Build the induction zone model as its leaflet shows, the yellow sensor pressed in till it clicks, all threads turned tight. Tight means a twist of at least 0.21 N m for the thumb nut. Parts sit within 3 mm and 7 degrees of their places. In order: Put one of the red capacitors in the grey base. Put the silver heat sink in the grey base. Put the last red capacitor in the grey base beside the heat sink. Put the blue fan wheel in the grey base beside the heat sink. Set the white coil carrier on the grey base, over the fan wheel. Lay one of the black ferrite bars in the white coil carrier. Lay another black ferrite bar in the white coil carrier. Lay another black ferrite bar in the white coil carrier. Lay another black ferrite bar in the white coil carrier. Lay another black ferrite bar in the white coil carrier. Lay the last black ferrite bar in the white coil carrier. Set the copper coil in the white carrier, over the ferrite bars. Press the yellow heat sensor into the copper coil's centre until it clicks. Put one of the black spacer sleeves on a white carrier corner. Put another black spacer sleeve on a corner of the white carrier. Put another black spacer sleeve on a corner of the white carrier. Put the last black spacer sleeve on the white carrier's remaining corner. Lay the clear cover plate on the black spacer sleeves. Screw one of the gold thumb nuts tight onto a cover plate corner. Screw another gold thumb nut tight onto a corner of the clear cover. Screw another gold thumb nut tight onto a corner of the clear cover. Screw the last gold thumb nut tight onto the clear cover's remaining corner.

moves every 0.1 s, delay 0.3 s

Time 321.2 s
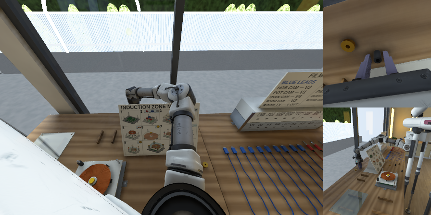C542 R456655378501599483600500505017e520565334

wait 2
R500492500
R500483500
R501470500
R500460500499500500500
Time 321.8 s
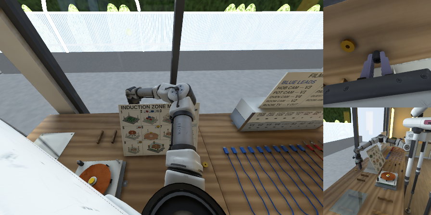C542 R456654378501599483600500505016e521564334

R500452500
R500448500
R500446500
R500446500e504485494
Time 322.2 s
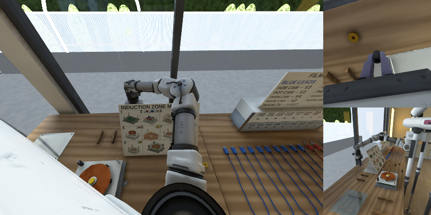C542 R456638378501598483600500505016e522556332

R500447499e507496497
R501448498e504492496
R502448495
R503448489e504483492
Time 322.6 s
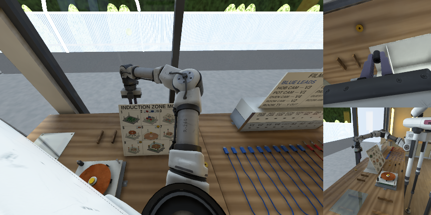C542 R456614378501599483600500505016e524549329

R505450484500500500500e509486492
R507453480e512483489
R508457477e513486490
R508462476e513492492
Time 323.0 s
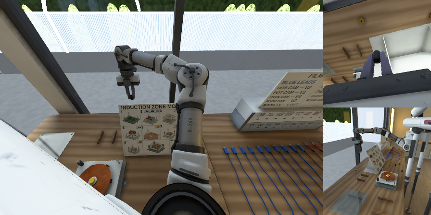C542 R458592374501599483600500505016e526543326

R507473481e510494494
R505483487
R502492494
hold
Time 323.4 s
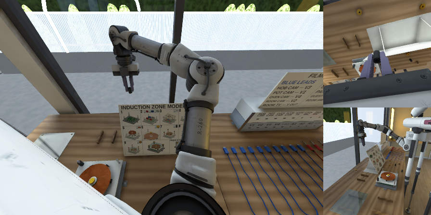C542 R461576364501599483600500505016e532538322

hold
R500500500
B499500500
B493499500
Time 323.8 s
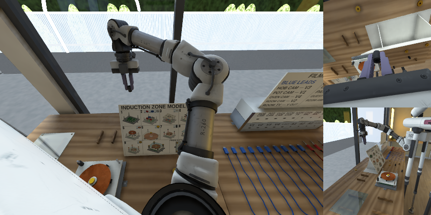C542 R462574363501598483600500505016e532537321

B481497500
B467495500
B454493500
B445492501
B440491501
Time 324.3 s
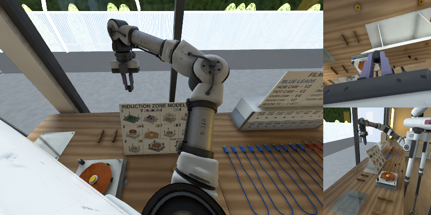C542 R462575363501598482600500505016e532536318

B438491501
B440491500
B445492500
B453493500
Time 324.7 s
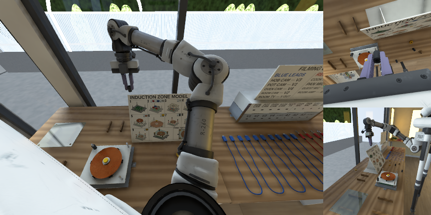C542 R462574363501598483600500505016e531537318

B464495501
B478497501
B491499500
hold
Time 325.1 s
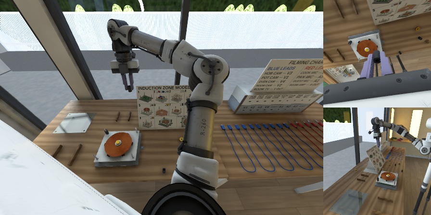C542 R462574363501599483600500505016e532537320

hold
hold
hold
hold
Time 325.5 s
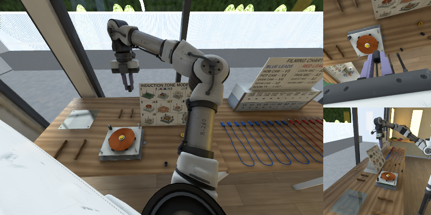C542 R462574363501598483600500505016e532537321

hold
R502507495
R503515489
R505528485
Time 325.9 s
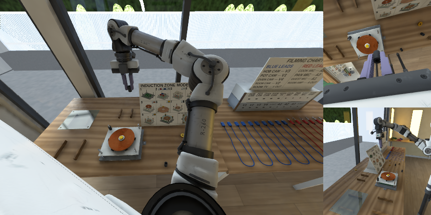C542 R462574363501598483600500505016e532537321

R506540485
R504550489
R502555494
R501556498
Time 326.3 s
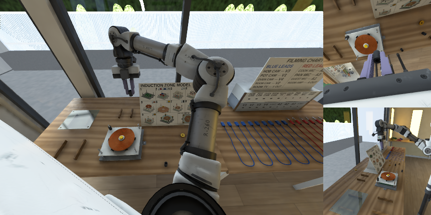C542 R464583358501599483600500505016e539540321

R500556500
R500553500
R500548500
R500537500
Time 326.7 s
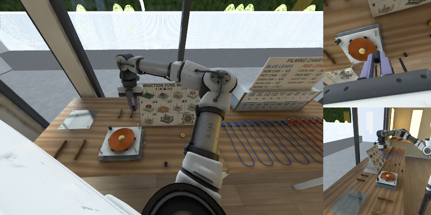C542 R464606356501598482600500505016e543550324

R500525499
R500512500
hold
hold
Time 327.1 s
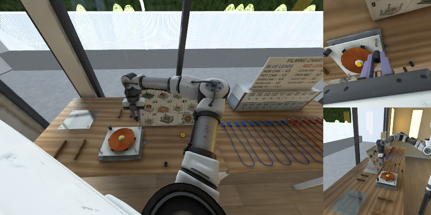C542 R464626356501598483600500505016e544557326

hold
hold
hold
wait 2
R500501500
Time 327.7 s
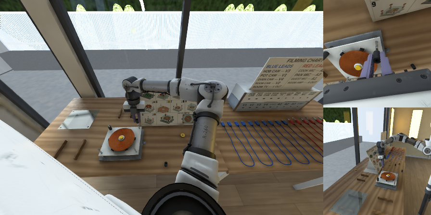C542 R464627356501599483600500505016e544558326

R501503500
R501505500
R501506500
R500506500
R501506500
R501506500
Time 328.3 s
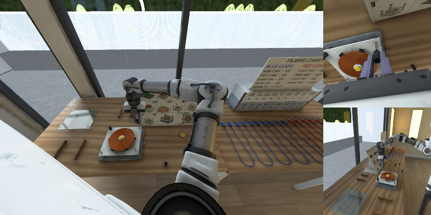C542 R465629356501598483600500505016e544558326

R500505500
R500505500
R500505500
R500505500
